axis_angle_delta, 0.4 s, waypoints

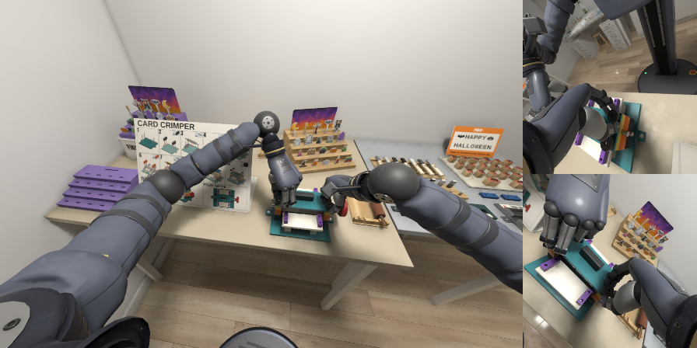R 492 -95 112, 0 1 -100, 93 37 1, 22, tips 15 27 124, 24 63 125, 6 65 125, -10 41 58, -22 39 53. L 477 50 112, 0 0 -100, 70 72 0, 23, tips 15 -28 124, 24 -66 125, 6 -64 124, -9 -40 58, -21 -41 52. Base. Camera 132 20 523, 72 18 -67, 25 -97 0

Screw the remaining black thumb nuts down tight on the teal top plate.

right position: -0.1 -0.1 -0.1; rotation: -0.01 0.00 1.00 42.7; gripper: 3.1; thumb: 0.1 -0.3 0.0; index: 0.0 0.5 0.0; middle: 0.0 0.6 0.0; ring: 0.0 -0.1 0.5; little: 0.0 0.0 0.4
left position: 0.1 0.2 0.0; rotation: 0.01 0.01 1.00 42.9; gripper: 3.0; thumb: 0.0 0.4 0.0; index: 0.0 -0.3 0.0; middle: 0.0 -0.4 0.1; ring: -0.1 0.0 0.4; little: 0.0 0.2 0.3
base: 0.0 0.0 0.0
